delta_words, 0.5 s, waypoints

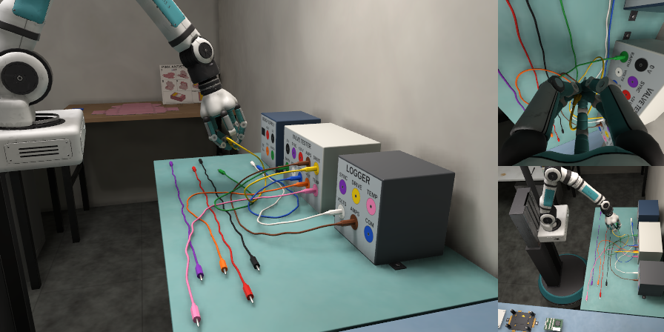R -44 254 1053, 36 93 0, 73 -28 -63, 5, tips 0 -9 142, 11 -4 145, 5 7 142, -5 12 145, -13 -7 145. Base. Camera 393, 0 29 96, 100 1 0

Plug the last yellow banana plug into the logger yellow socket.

R right 48 up 10 near 133 tipaway 14 cw 26 tipright 11 open 2t500513491i473511476m488483485r513472477l525517479 B500500500
